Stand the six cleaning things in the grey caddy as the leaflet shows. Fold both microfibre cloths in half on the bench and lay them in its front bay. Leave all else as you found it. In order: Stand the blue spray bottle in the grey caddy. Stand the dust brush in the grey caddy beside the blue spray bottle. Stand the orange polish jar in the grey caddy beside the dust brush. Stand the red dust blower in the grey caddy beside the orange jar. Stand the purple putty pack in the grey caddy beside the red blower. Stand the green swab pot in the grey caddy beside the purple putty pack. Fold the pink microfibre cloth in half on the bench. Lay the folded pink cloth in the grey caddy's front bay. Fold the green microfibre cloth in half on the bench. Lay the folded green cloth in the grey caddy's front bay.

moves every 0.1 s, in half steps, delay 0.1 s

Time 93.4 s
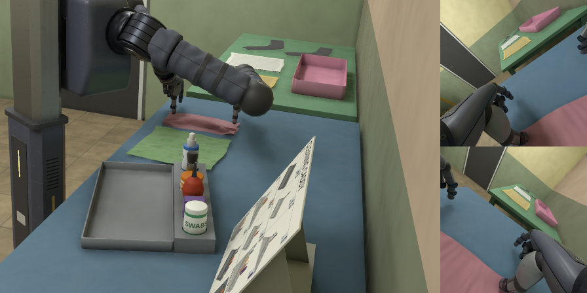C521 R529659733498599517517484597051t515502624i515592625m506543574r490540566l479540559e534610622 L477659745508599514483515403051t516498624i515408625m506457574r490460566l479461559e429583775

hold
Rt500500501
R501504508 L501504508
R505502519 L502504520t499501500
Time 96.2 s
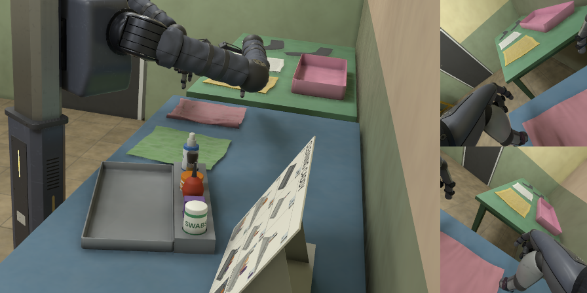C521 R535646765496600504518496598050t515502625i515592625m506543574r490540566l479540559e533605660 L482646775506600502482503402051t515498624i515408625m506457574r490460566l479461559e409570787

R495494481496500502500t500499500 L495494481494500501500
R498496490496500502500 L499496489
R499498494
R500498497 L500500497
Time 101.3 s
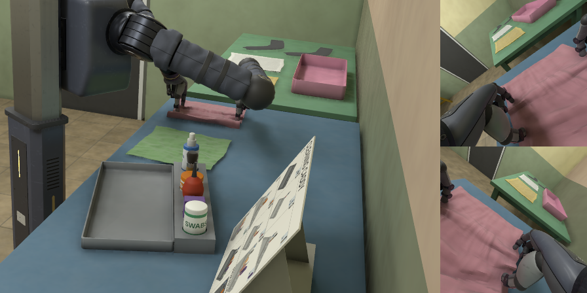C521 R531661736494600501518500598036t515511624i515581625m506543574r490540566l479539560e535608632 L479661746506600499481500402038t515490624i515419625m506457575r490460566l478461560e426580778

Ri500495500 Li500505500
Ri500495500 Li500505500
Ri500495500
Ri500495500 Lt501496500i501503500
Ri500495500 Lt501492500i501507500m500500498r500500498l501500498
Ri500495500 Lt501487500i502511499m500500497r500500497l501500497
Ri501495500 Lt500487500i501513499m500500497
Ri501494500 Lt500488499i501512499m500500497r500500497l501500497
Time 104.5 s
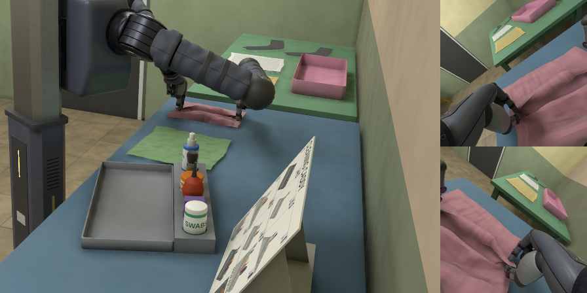C521 R531661736494600501518501598003t516527623i518547622m506544569r490540561l479540555e535608632 L479661746506600499481500402000t516462623i516446624m506455562r490457556l478458551e426580778

Rt500505500i501496500m500500497l500500498
Rt500506499i501495499m500500497r500501497l500501498
Rt500508498i501493498m500500497l500501498
Rr500501498l500501498
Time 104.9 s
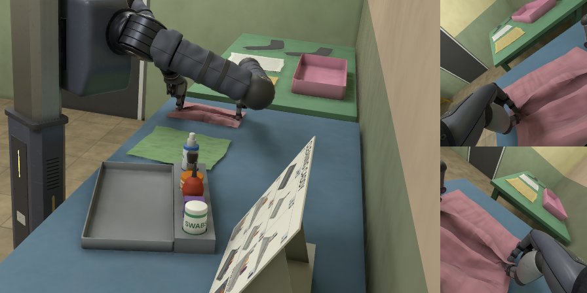C521 R531661736494600501518500598001t516528623i518545623m506544565r490540558l479541553e535608632 L479661746506600499481500402000t516462623i516446625m506455562r490457556l478458551e426580778

Rt500509498i501493497m500501498
Ri500492497r499501499
Rt500510498m500501499
Rr500502499
R500502500t501513497i502491496
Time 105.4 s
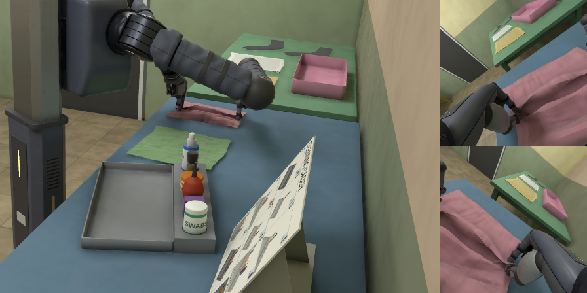C521 R531661736494600501518500598002t515528624i518544623m506545563r490541557l478541551e535608632 L479661746506600499481500402000t516462623i516446625m506455562r490457556l478458551e426580778

hold
R500496500 L500498500
R500484500 L500486500
R503470505 L501470506
R503456513 L500456513t501494498i501506498
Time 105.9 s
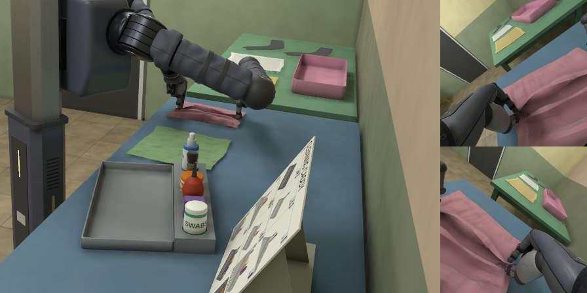C521 R531659736494600501518500598001t515528624i518544623m506545563r490543556l478541551e536608632 L479660746506600499481500402000t515460623i517449624m506455562r490457556l478458551e425579778

R503456515 L500456516
R503464515 L501466514t500502502i500497502m500501512r500503510l501503509e492472504
R504478511 L501478511t500500502i500499502
R503486505501500498500 L501486508500500503500i500501501
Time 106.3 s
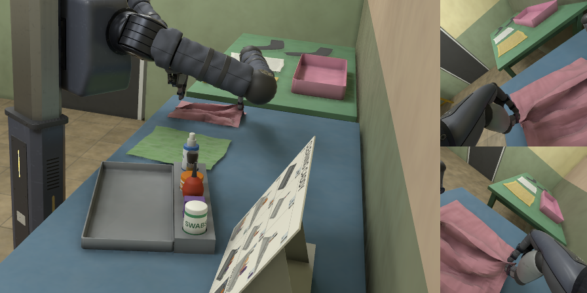C521 R532651739494600501518500598001t515528624i518544623m506545563r490543556l478541551e537605635 L480651749506600499481500402000t515461623i517449624m506456565r490458558l478459553e422573780

R500492503 L500492503t500496500r500500503
L502494501t500496499i500505499
Lt500492497i501509497m500500498r500499499l500500498
R500500500 Lt501495498i501506498m500500497r500500497
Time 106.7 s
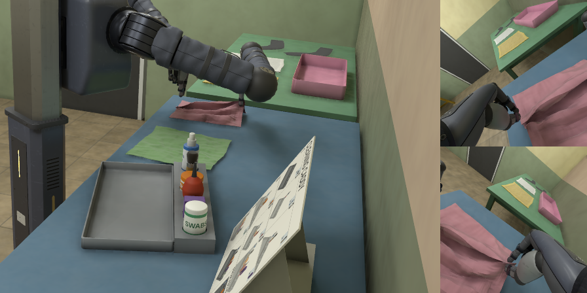C521 R532649740495600501518500598001t515528624i518544623m506545563r490543556l478541551e537604635 L480649750505600499481500402000t515460625i517448626m506456574r490460566l479461560e422571780

Lr500500498l501500498
L501502498t501500500i500499500
L500504497t500513501i499485502m500500501r500500501l500500501
L501508496t500526501i499476501m500500503r500500502l500500502
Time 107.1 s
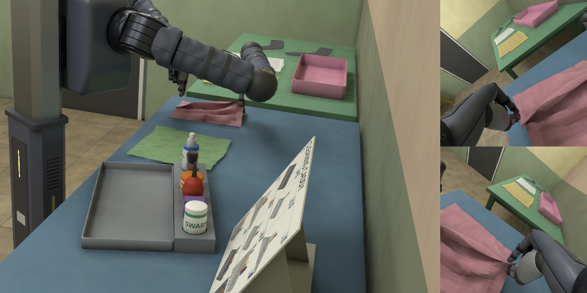C521 R533649740495600501518500598001t515528624i518544623m506545563r490543556l478541551e537604635 L480649750505600499481500402000t515460624i517449626m506456571r490460564l479461557e422571780

L502510494t500526500i499472500
L504510495i499481498l500500501
L504508495
L502508494
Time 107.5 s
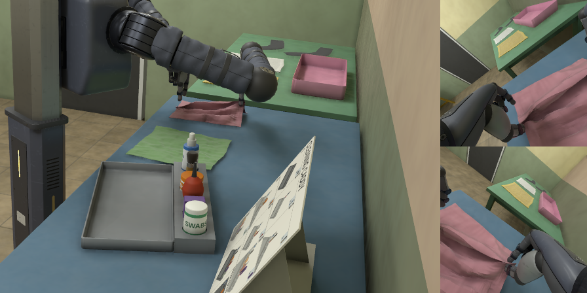C521 R533649740495600501518500598001t515528624i518544623m506545563r490543556l478541551e537604635 L480651749505600499481500402033t515486625i515421626m506456574r490460566l479461559e423573779

L501508496i500499500
L501506498501500498500
L500502500
hold
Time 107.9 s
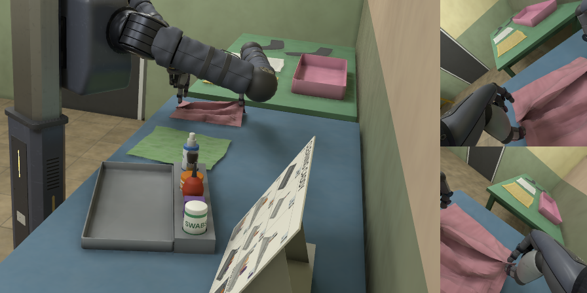C521 R533649740495600501518500598001t515528624i518544623m506545563r490543556l478541551e537604635 L481652748505600499481500402037t515489625i515418625m506456574r490460566l479461559e424574779

hold
hold
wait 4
L500512500t500502500i500498500
L500526500
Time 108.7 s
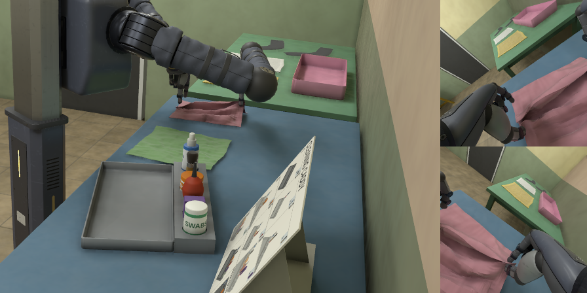C521 R533649740495600501518500598001t515528624i518544623m506545563r490543556l478541551e537604635 L481653748505600499481500402037t515489625i515418625m506456574r490460566l479461559e424574779

L498536499
L500534500
L500528500
L500520500
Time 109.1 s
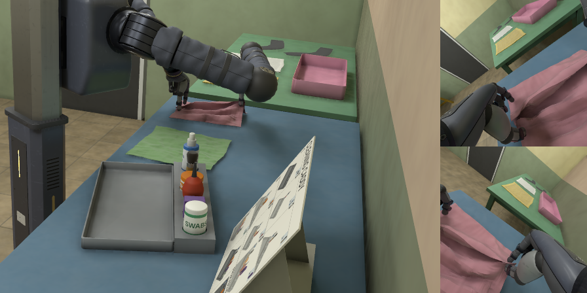C521 R533649740495600501518500598001t515528624i518544623m506545563r490543556l478541551e537604635 L481660748505600499481500402040t515490625i515416625m506456574r490460566l479461559e425579778

hold
L498506499
Le507494495
hold
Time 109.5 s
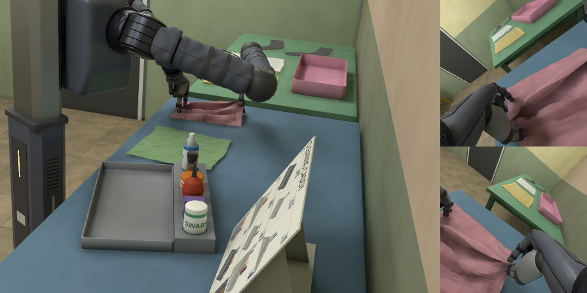C521 R532649740495600501518500598001t515528624i518544623m506545563r490543556l478541551e537604635 L481661748506600499481500402040t515490624i515415625m506456574r490460566l479461559e425580778

Li500501500
Lt501496500i500505500
L500504500t501495500
L500502500i500505500
Li500505500
Li500505500
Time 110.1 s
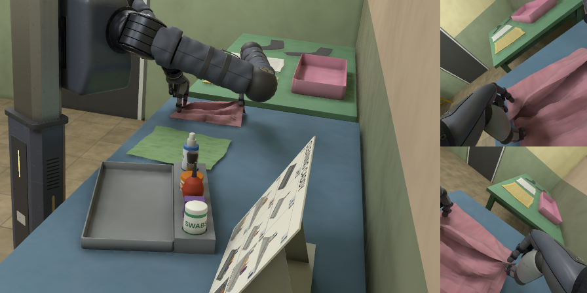C521 R532649740495600501518500598001t515528624i518544623m506545563r490543556l478541551e537604635 L481661748505600499481500402038t515490624i515418625m506456574r490460566l479461559e426579778

Li500505500
Lt500501500i500505500
Li500505500
Li500505500
L498502499i500505500
Li501505500
Li500506500
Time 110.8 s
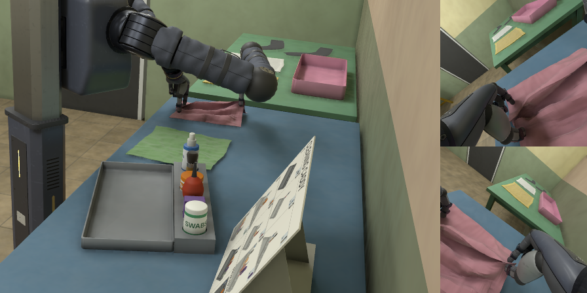C521 R533649740495600501518500598001t515528624i518544623m506545563r490543556l478541551e537604635 L481661748506600499481500402036t515490624i515423626m506456574r490460566l479461559e426579778

hold
Li500506500
Li500507500
hold
Lt501496500i501505499
Lt501491500i502510498m500500499r500500499l500500499
Lt501487499i502514497m500500497r500500497l501500497
Lt501486499i501513498
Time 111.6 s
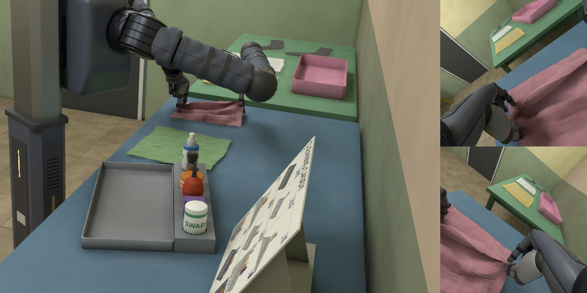C521 R532649740495600501518500598001t515528624i518544623m506545563r490543556l478541551e537604635 L481661748506600499481500402030t515488624i516431625m506456574r490460565l479461559e426579778

Lt501487498i501508498m500500497r500500497l501499497
Lt500489499i500506499m500500497r500500497l500500498
Lt500500501i499496502m500500503r500500504l500500503
Li499497502
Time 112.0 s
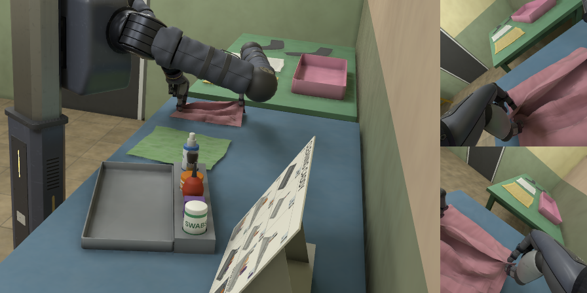C521 R533649740495600501518500598001t515528624i518544623m506545563r490543556l478541551e537604635 L481661748505600499481500402013t515477623i517442623m506456570r491460561l479461555e426579778

Li499499502
hold
L500500500i500504500
Li501505500
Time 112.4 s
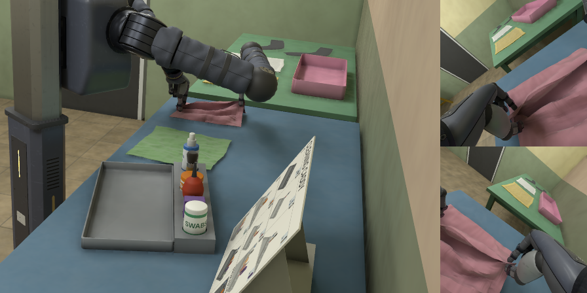C521 R533649740495600501518500598001t515528624i518544623m506545563r490543556l478541551e537604635 L481661748505600499481500402015t515478624i516440626m506456574r490460566l479461559e426579778

Li501505500
Li501505500
Li501507500
Li501507499
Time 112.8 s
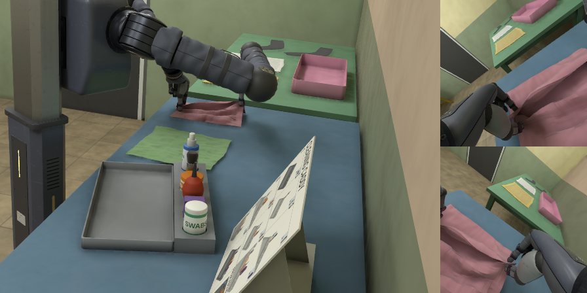C521 R532649740495600501518500598001t515528624i518544623m506545563r490543556l478541551e537604635 L481661748505600499482500402014t516478625i516443626m506456574r490460566l479461559e426579778

Li501508499
Li501506499
Lt500496499i500502499
Lt500491498i500505498m500500499r500500499l500500499
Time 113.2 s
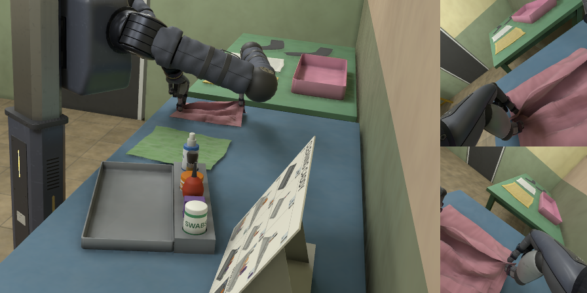C521 R533649740495600501518500598001t515528624i518544623m506545563r490543556l478541551e537604635 L481661748505600499481500402009t515478624i518452625m506456574r490460566l479461559e426579778

Lt500487498i501508497m500500497r500500497l500500497
Lt501487498i502509497
Lm500500497r500500497
Lt500489498i501510496m500500497r500500497l501499498
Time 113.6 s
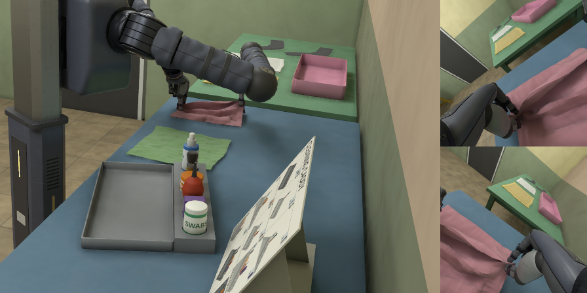C521 R533649740495600501518500598001t515528624i518544623m506545563r490543556l478541551e537604635 L481661748505600499481500402000t516470624i518454624m506456571r491460564l479461557e426579778

Lt500488497m500500497l501499498
Lm500500497r500500497l500499498
Lm500500497r500500497l500500498
Lm500500497l500500498
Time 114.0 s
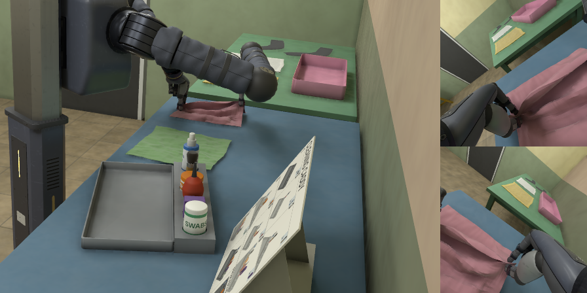C521 R533649740495600501518500598001t515528624i518544623m506545563r490543556l478541551e537604635 L481661748505600499481500402000t516470624i518454624m506456567r491460560l479460554e426579778

L500498500m500500497r499499497l500500498
L500488500m500500497l500499498
L499476502m500499498
L497462503r500499499l500499499
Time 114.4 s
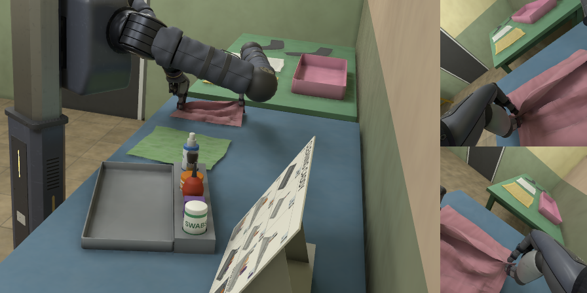C521 R533649740495600501518500598001t515528624i518544623m506545563r490543556l478541551e537604635 L481659748505600499481500402000t516470624i518454624m506456564r490459557l479459552e426578778

L496458505
L496464507r500498499
L498474506
L497482503
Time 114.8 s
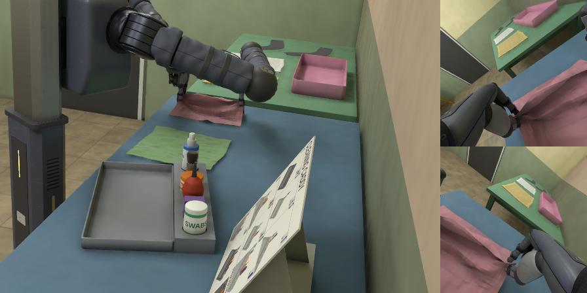C521 R532649740495600501518500598001t515528624i518544623m506545563r490543556l478541551e537604635 L480651749505600499481500402000t516470624i518454624m506455563r490458556l478458551e423574779

L499488502
hold
L500498500
hold
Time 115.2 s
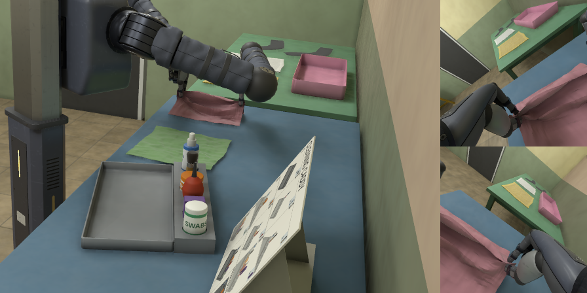C521 R533649740495600501518500598001t515528624i518544623m506545563r490543556l478541551e537604635 L480649749505600499481500402000t516470624i518454624m506455563r490457556l478458551e422572780

hold
R501486506 L501486506e496484502
R501468511 L503468513498500499500e489476504
R504446521 L502448523e477464509
R504432527 L501434527
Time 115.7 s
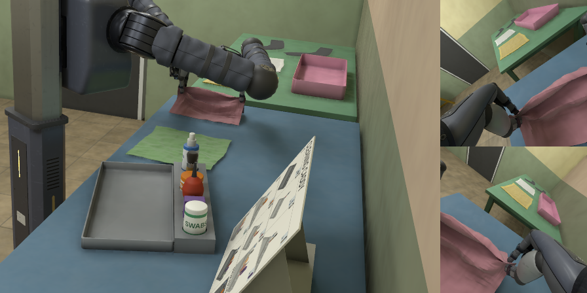C521 R533644742494600501518500598001t515528624i518544623m506545563r490543556l478541551e537602637 L481644751506600499482500402000t516470624i518454624m506455563r490457556l478458551e421569780

R504426527 L503428528
R504436521 L502438520
R502466501 L499464502
R496496479 L495496481
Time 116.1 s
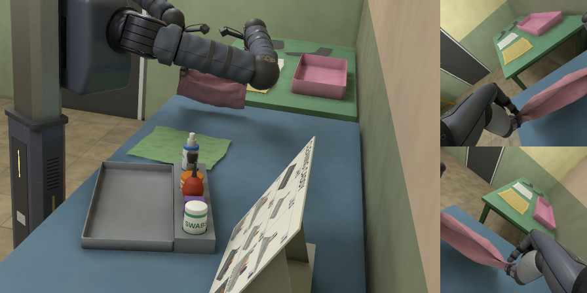C521 R534630747495600501518500598001t515528624i518544623m506545563r490543556l478541551e538597643 L481631756506600499481500402000t516470624i518454624m506455563r490457556l478458551e415561782

R494524464 L494524464502500501500
R493538455 L492538452e535516482
R491544451 L491544451e536518481
R489542450 L491542451
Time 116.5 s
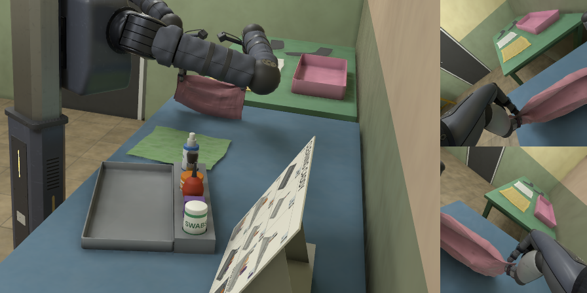C521 R532636739495600501518500598001t515528624i518544623m506545563r490543556l478541551e538599636 L480636748505600499481500402000t516470624i518454624m506455563r490457556l478458551e419563780

R490540453 L490540453
R490538453 L490538453
R491538454 L491536454
R491536457 L491536457
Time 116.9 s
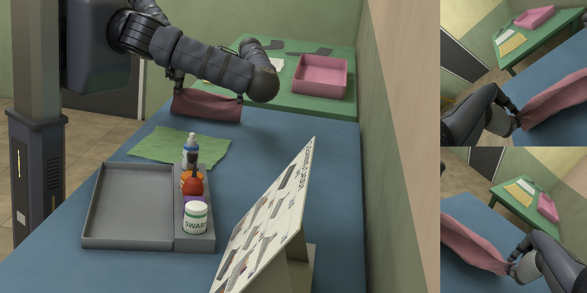C521 R530644728495600501518499598001t515528624i518544623m506545563r490543556l478541551e537601625 L477645738506600499481500402000t516470624i518454624m506455563r490457556l478458551e427569776

R492536460 L492536460
R492536462 L492536462
R492536465 L492534465
R494534469 L494534469e522524479
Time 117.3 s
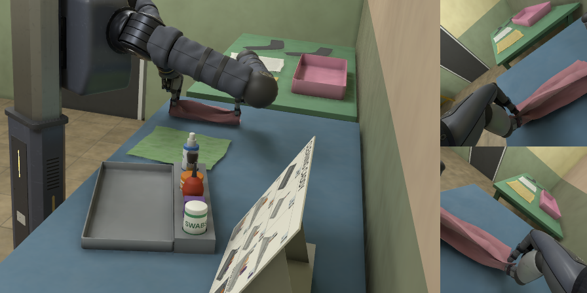C521 R529652720495600501518500598001t515528624i518544623m506545563r490543556l478541551e535602616 L476652729505600499481500402000t516470624i518454624m506455563r490457556l478458551e433575771

R496530473 L495530475
R496522479 L496524479e510530488
R496512489 L498512490e501524498
L498504496
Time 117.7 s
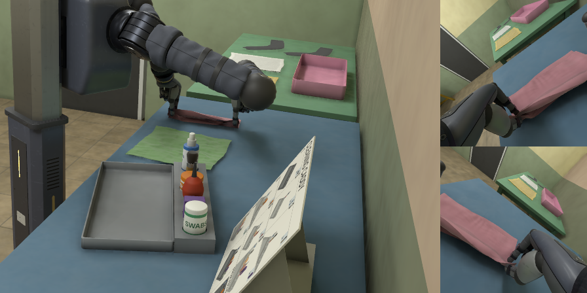C521 R528658714495600501518500598001t515528624i518544623m506545563r490543556l478541551e533602610 L475658724505600499481500402000t516470624i518454624m506455563r490457556l478458551e437581767

hold
R502498501
hold
hold
hold
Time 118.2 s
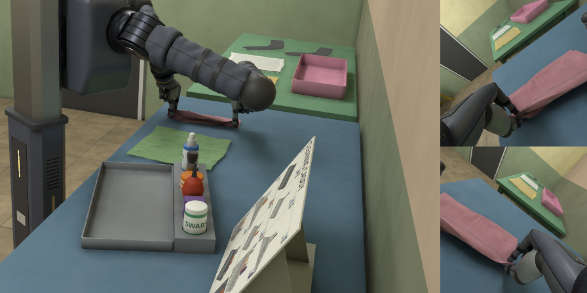C521 R528658714495600501518500598001t515528624i518544623m506545563r490543556l478541551e533602610 L475658724505600499481500402000t516470624i518454624m506455563r490457556l478458551e437582767

hold
R500484503e505488504 L500484503
R501464506 L501464506
R501436508 L500438510
R501416511 L501416511
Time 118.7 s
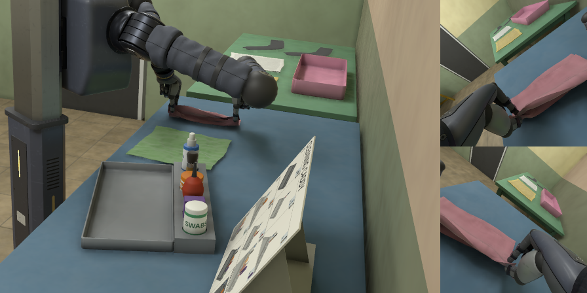C521 R528653715495600501518500598001t515528624i518544623m506545563r490543556l478541551e534600611 L475653725505600499481500402000t516470624i518454624m506455563r490457556l478458551e437580768

R501406514 L501404514e481436513
R501402514 L503404515e478418511
R503402513 L503404515e476402501
R501404514 L503404513e471394494
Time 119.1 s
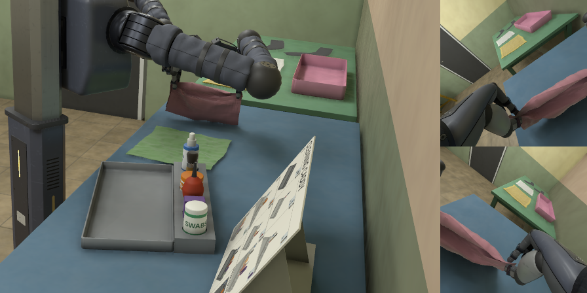C521 R528633718495600501518500598001t515528624i518544623m506545563r490543556l478541551e536595613 L476633728506600499481500402000t516470624i518454624m506455563r490457556l478458551e432567771

R501404514 L503402513e465406495
R501402514 L503402513e459408490
R501404514 L503404515e458422491
R504404514498502499500 L504404514e455426489
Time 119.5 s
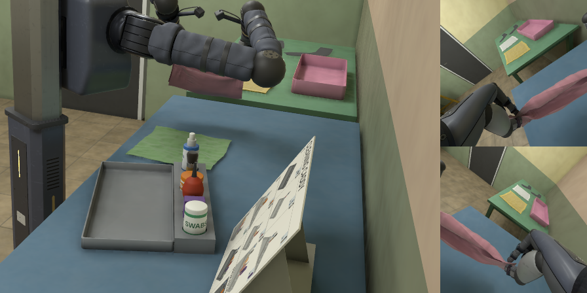C521 R529612721495600501518500598001t515528624i518544623m506545563r490543556l478541551e539589620 L476612731506600499481500402000t516470624i518454624m506455563r490457556l478458551e425545769

R515406513498504499500 L514406517499502502500e456432485
R527412512500506500500 L529412521499506502500e467452486
R547426505500510500500 L554426526500512500500
R566444502500514500500 L574444530501516498500
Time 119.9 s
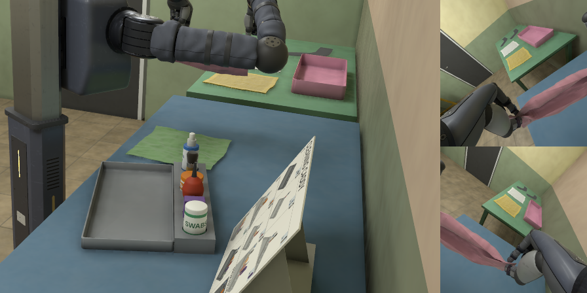C521 R533592723495600501522500598001t515528624i518544623m506545563r490543556l478541551e540582628 L481592735505600498478499402000t516470624i518454624m506455563r490457556l478458551e416532766

R575462500500518500500 L583464532500516500500
R572476497500518500500 L579476526500516500500
R552486496500512500500 L560488518501514498500
R533492498500508500500 L538494513501510498500
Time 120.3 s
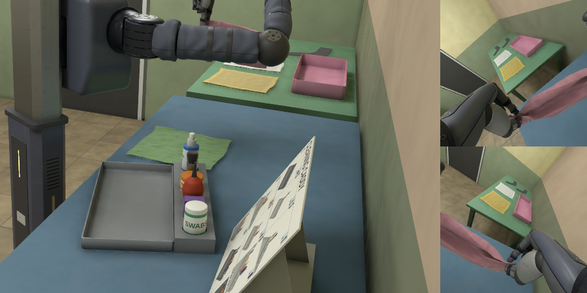C521 R548584723494600502533500594001t515528624i518544623m506545563r490543556l478541551e541577631 L497584741504600498467499406000t516470624i518454624m506455563r490457556l478458551e420533765

R517494498 L522496508
R510496500500504497500 L512498505500502497500
R506498499 L506500502
R503500500 L504500501
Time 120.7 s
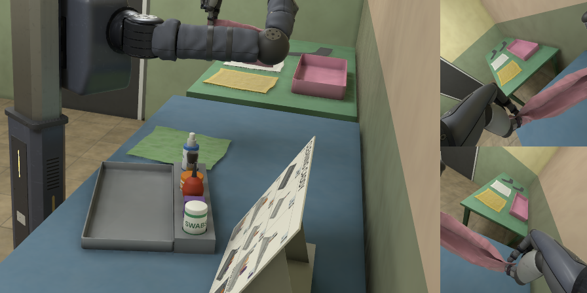C521 R552583723495600502537500593001t515528624i518544623m506545563r490543556l478541551e541577631 L502584742505600498463500407000t516470624i518454624m506455563r490457556l478458551e422534764

hold
hold
hold
hold
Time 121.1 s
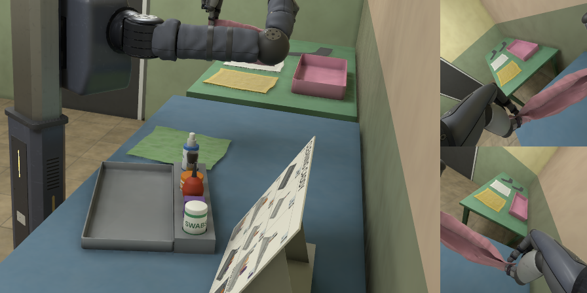C521 R552584723495600502537500593001t515528624i518544623m506545563r490543556l478541551e541577631 L503584742505600498463500407000t516470624i518454624m506455563r490457556l478458551e422535764

hold
hold
B498500497
B495500490
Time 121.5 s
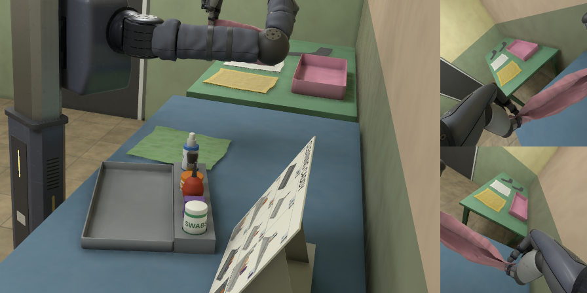C521 R552584723496600502537500593001t515528624i518544623m506545563r490543556l478541551e541577631 L502584742505600498463500407000t516470624i518454624m506455563r490457556l478458551e422535764

B489500480
R499498494502500501500 B483500470
B478501461
R498496493 L498496493 B474501452
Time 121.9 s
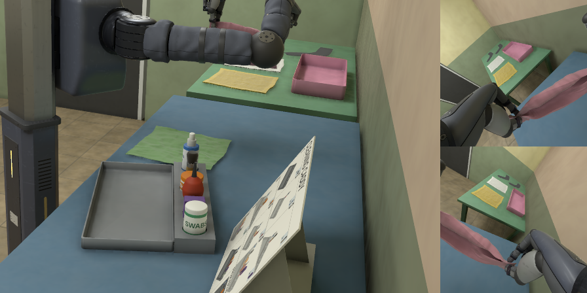C521 R552584709495600502543500590001t515528624i518544623m506545563r490543556l478541551e536577621 L504584732505600497457499410000t516470624i518454624m506455563r490457556l478458551e425535760

L498498496502502501500 B469502445
B465502438
R497498497 L497498497 B462502432
B459503428
